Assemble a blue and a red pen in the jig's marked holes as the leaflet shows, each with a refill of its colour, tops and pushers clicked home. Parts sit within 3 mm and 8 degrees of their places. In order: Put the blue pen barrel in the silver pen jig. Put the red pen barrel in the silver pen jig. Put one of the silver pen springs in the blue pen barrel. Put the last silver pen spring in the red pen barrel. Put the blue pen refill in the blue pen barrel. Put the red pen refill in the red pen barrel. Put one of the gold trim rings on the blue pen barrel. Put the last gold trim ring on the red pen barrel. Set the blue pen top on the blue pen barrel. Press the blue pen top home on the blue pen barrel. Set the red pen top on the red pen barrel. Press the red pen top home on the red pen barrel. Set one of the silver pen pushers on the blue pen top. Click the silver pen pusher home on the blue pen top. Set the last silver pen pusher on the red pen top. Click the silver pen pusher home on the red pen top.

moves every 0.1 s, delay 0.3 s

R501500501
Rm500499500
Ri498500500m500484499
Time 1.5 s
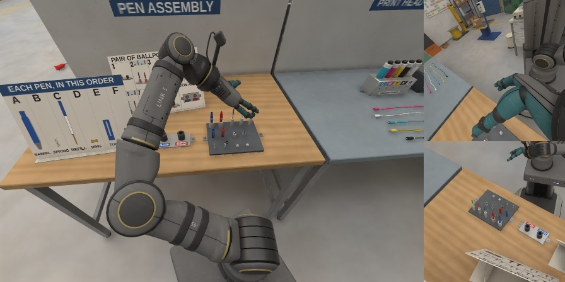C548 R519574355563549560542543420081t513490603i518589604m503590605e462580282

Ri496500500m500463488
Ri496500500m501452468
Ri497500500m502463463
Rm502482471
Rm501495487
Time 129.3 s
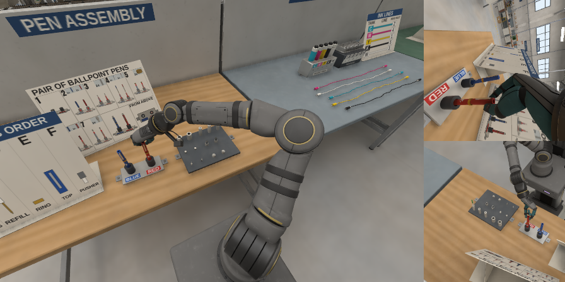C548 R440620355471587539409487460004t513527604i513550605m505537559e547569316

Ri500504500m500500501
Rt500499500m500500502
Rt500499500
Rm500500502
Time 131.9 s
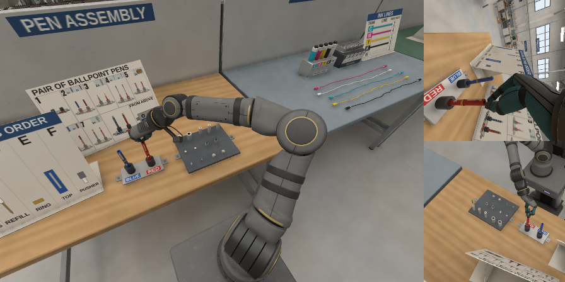C548 R440615355471587539409487460000t513533605i514543605m505537563e547568315

hold
Rm500500497
Rm500500497
hold
hold
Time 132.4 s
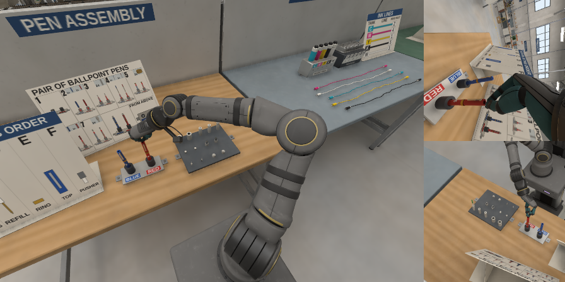C548 R440615355471587539409487460000t513534604i514542605m505537559e547568315

R500504501t500504499
R500507501i501496499
R500510501
R500509500
R501507500
hold
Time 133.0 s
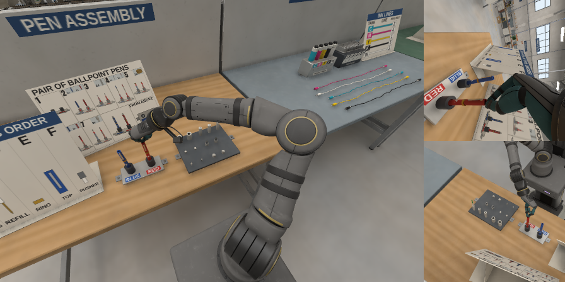C548 R440616355471587539409487460000t513534604i514543605m505537557e547568316

R500502501i500495498
R500498501
R500495501
R500492501
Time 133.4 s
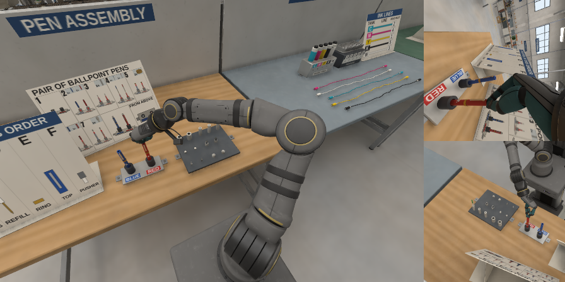C548 R440617355470587539409487461000t511535604i515543605m505537557e547568316

hold
Rt501504499
hold
hold
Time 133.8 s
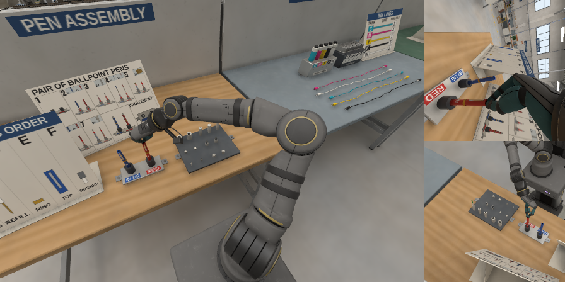C548 R441616355471587539409487460000t512534604i514542605m505537557e547568315

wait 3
R504496502t501503499i501497499
R510493505t501497500i500504501m500500502
R523495511500500499500t501491500i499511501m500500504
R534501516500499499500t500489500i498514500m500500505
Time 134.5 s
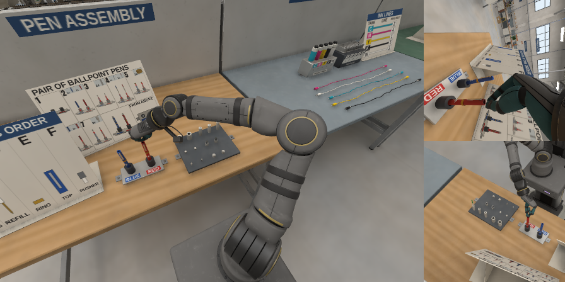C548 R441615355471587539409487460000t512534605i514542605m505537557e547568315

R545509521t500491500i499510499
R552516523500499499500
R555520524500499499500i500502500
R555523525
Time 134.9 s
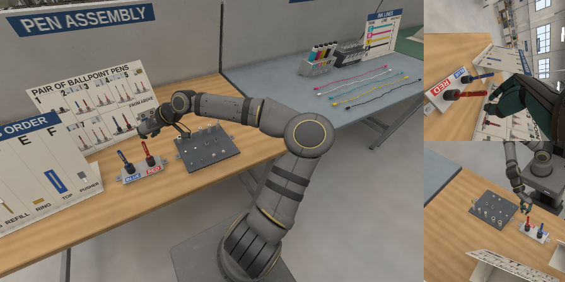C548 R448614358471588539409488460007t513526605i513553606m505537562e551569314

R555526525500499499500
R554528525
R553529524500499499500
R552530523500499499500
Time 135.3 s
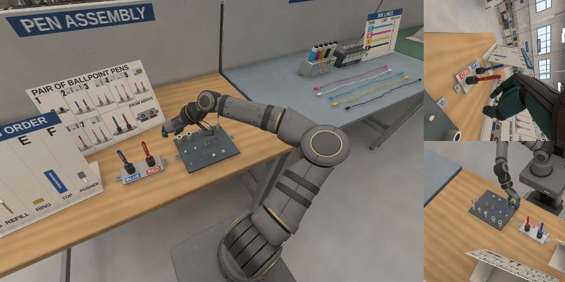C548 R466621366471588538410488459011t513523604i513556605m505537563e562577313

R550532522500499498500
R546532520
R536530516
R525526511
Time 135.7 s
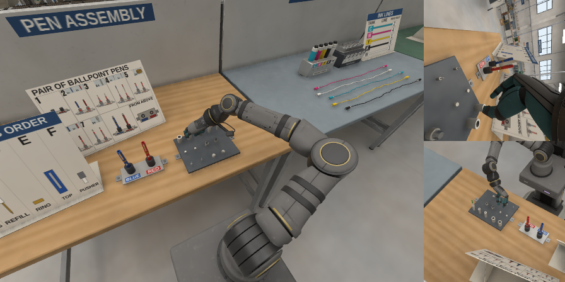C548 R486632375471588538410489458011t513523604i513556605m505537563e572588310

R513523506
R505521503
R501514501
hold
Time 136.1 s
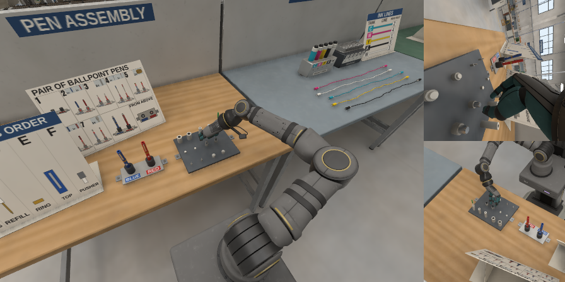C548 R495640379472588538410490457011t513523604i513556605m505537563e574593310

R500502500
hold
hold
hold
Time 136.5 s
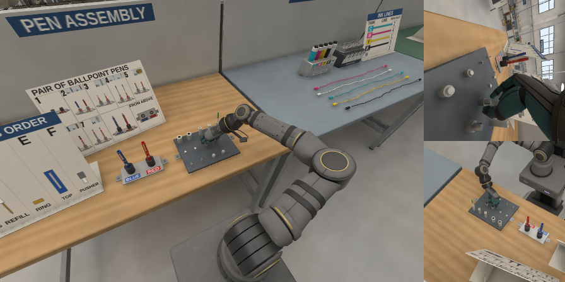C548 R496645379472588538410490458011t513523604i513556605m505537563e575595310

hold
Rt500505500i500495500
hold
Rt500505500i500495500
Rt500502500
Rt500503499i500497499m500500498
Rt500501500i500499500m500499500
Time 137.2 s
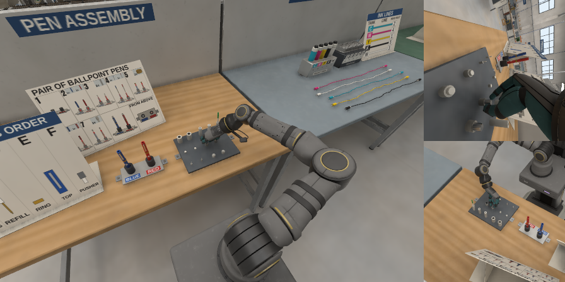C548 R496645379472588538410490458006t513526605i513552606m505537563e575595310

R500498501t500502499i500497499m500500499
R500495501m500500499
R499490500m500500498e500500500
R498483499m500500498
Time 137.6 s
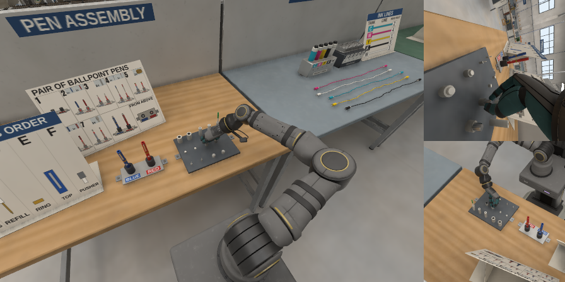C548 R496645379472588538410490458002t513528604i513550605m505536562e575595310

R491476496
R480469491
R466466484m500500499
R455464479
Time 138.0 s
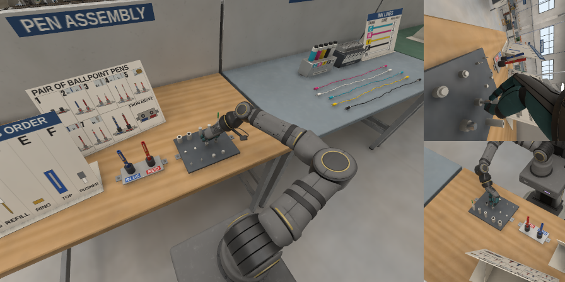C548 R496641379472588538410490458002t513528604i513549605m506537560e575595310

R448465475501500501500
R444466473
R442468472502500501500
R441469471
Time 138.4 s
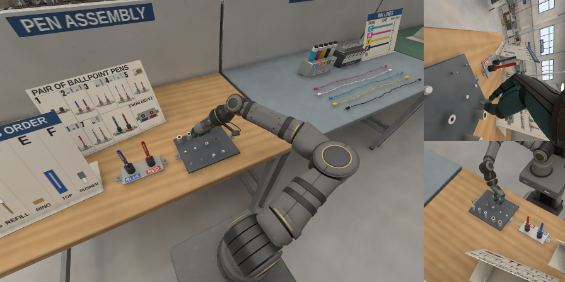C548 R483629373472588538410490458002t513529604i513549605m506537559e570586310

R441471471502499501500
R441473471
R440475471
R439476471501500501500
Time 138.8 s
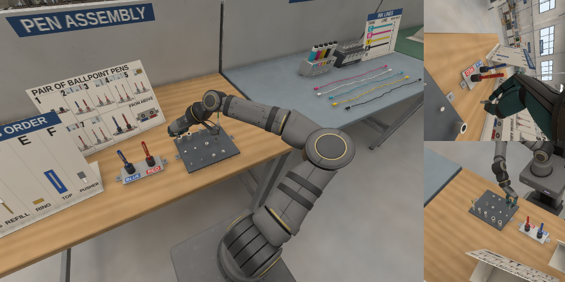C548 R466619365472587540410491458002t513529604i513549605m506537559e564579311

R438478470502500501500
R438481470
R442487471
R449495475
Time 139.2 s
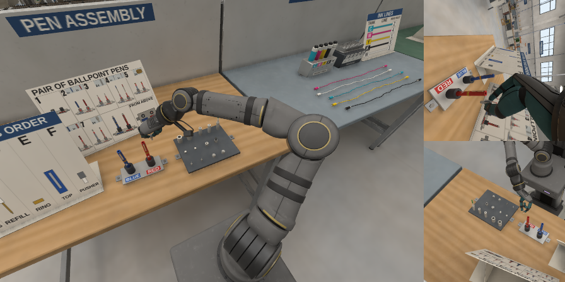C548 R446611355472587541410491457002t513529604i513549605m506537559e552569313

R462503482
R476511489
R489513495
R496510498501500500500
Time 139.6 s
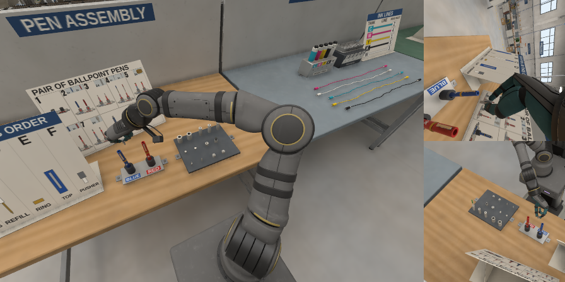C548 R426608345471586542410491457002t513529604i513549605m506537559e535561313

hold
hold
hold
hold
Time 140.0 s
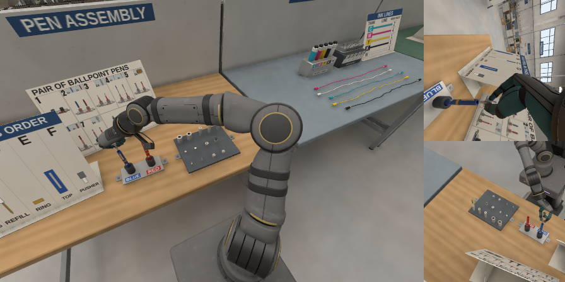C548 R423611344471586542410491457002t513529604i513549605m506537559e532561313

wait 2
R500503501
R500507501
R500512501
R501513501
R501510501
hold
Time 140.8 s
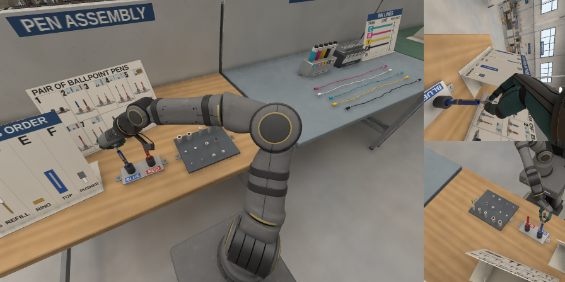C548 R422612344471586543410491457002t513529604i513549605m506537559e532561313

hold
hold
hold
Ri500499500
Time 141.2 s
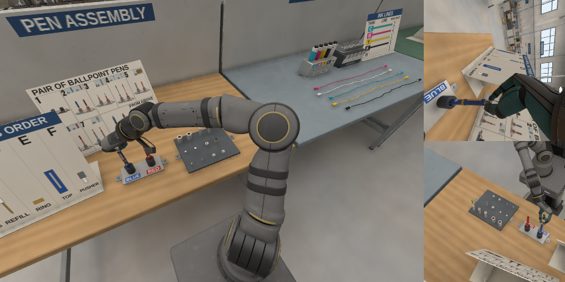C548 R422616344471586543410491457002t513529604i513549605m506537559e532562314

Rt501500500i500499500
Rt500499500i500501500
Rt500498500i500502500
Rt500498500i500503500
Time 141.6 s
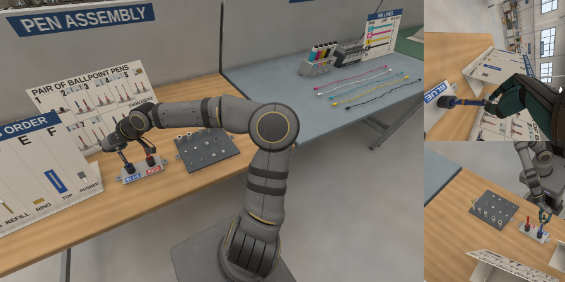C548 R423616344471586543410491457002t513529604i513549605m506537559e532562314

Rt500498500
Ri500503500m500500502
Rt500498500
R500498501i499502500
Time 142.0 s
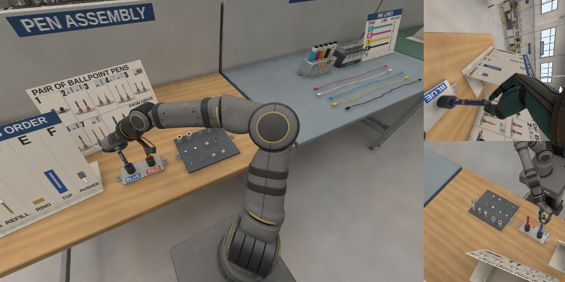C548 R423616344471586543410491457004t513527604i513550605m506537559e532562314

R500494501i499502500m500500502
R500490500
R500488500t500500501
R501490500
hold
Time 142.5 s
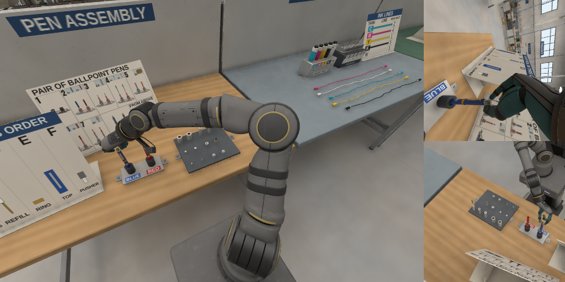C548 R422615344471586543410491457008t513525604i513553605m506537561e532562314

hold
hold
hold
Rt500506500i500496501
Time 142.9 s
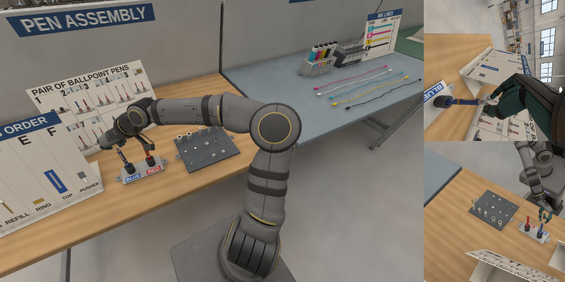C548 R423612344471586543410491457009t513525605i513554605m506537562e532561313

hold
Rt500506500i501495500
Rt500506500i501493500
Rt500506500i501493500
Rt500506500i501493500
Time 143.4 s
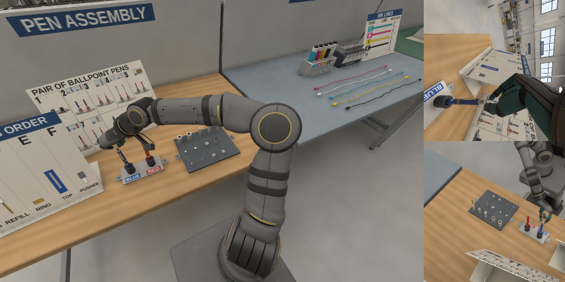C548 R423612344471586543410491457003t513529605i513552606m506537562e532561313

Rt500504498i501494498
Rt500506498i501493498m500500498
Rm500500497
hold
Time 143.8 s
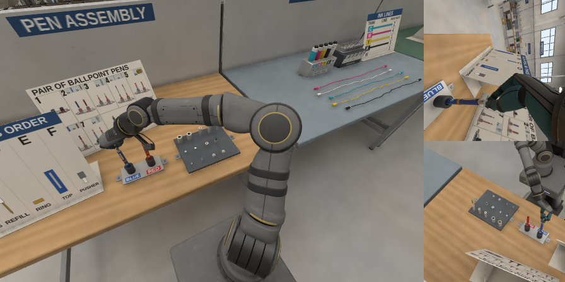C548 R423612344471586543410491457000t513535605i514544606m506537562e532561313

Rm500500497
hold
hold
hold
Rt501505499i501496499
